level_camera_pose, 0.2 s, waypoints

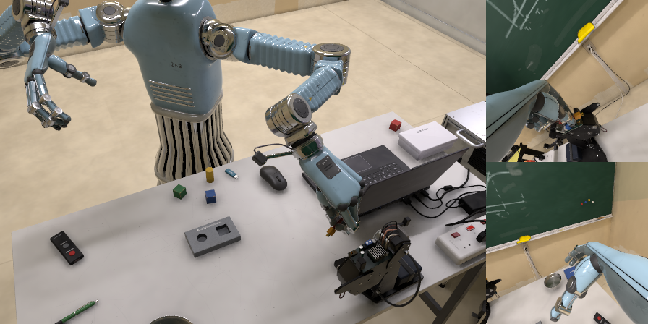R -357 486 730, 73 68 -8, -17 7 -98, 108, tips 16 23 126, 25 155 127, 7 155 127, -11 156 122, -28 156 103. L 194 652 524, 12 99 10, -61 -1 79, 0, tips 18 -77 127, 19 -93 127, 7 -73 70, -9 -65 57, -20 -58 55. Camera 940, 0 68 74, 100 0 0
R411622433573568492483507402108t500500500i500500500m500500500r500500500l500500500 L548663381512599510439499579000t500500500i500500500m500500500r500500500l500500500

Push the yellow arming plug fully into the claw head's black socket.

L550664380524595520439499579000t501491497i501508497m500502499r499500500l501500500
